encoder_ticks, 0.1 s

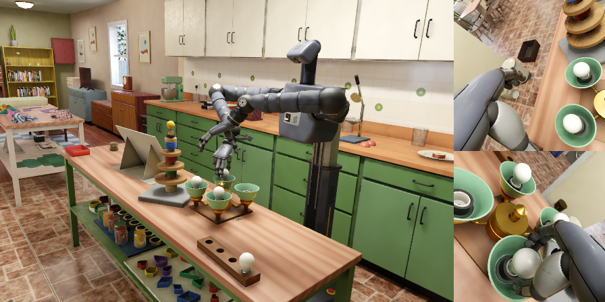R joints 95 36 -125 123 -147 46 -100, 447 -67 145, 0 -1 -100, 81 58 -1, 55, tips 15 12 125, 24 81 125, 6 82 126, -10 39 64, -22 40 58. L joints 107 47 -107 104 84 -49 28, 573 141 317, 0 0 -100, -83 56 0, 96, tips 15 22 117, 21 -116 118, 4 -117 119, -12 -117 116, -28 -112 97. Torso joints 742. Base. Camera 1110 1330 663, -42 -87 -26, -90 43 3
3133,2457,621,3442,372,2569,909,55,15,12,125,24,81,125,6,82,126,-10,39,64,-22,40,58,3266,2580,828,3232,2999,1493,2367,96,15,22,117,21,-116,118,4,-117,119,-12,-117,116,-28,-112,97,742,0,0,2048

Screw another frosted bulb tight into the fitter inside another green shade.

3209,2445,533,3376,539,2305,573,55,15,12,125,24,81,125,6,82,126,-10,39,65,-22,40,58,3265,2583,827,3231,2999,1495,2364,96,16,22,117,21,-116,118,4,-117,119,-12,-117,116,-28,-113,95,743,0,0,2048
